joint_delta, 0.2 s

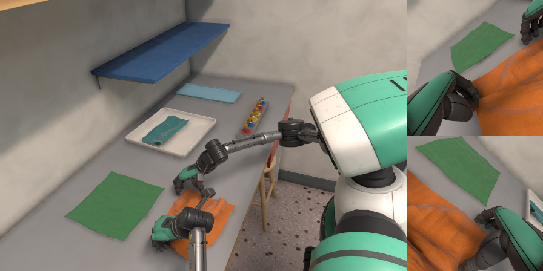R joints 73 41 -63 108 41 -83 57, 571 -110 18, -6 0 -100, 100 2 -6, 91, tips 15 -5 125, 21 98 126, 4 103 125, -12 98 122, -28 98 105. L joints 71 48 -64 120 39 -77 64, 537 90 36, 4 -11 -99, -100 8 -5, 0, tips 15 -52 119, 22 -59 125, 4 -56 125, -12 -52 122, -28 -54 109. Torso joints 151. Base. Camera 213 526 760, 35 -75 -56, -92 -40 -5

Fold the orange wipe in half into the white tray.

R501495500487503504494501t500499500i500503500m500500500r500504500l500502499 L501497500493501502497500t508466474i497529485m501514493r500500500l500499500
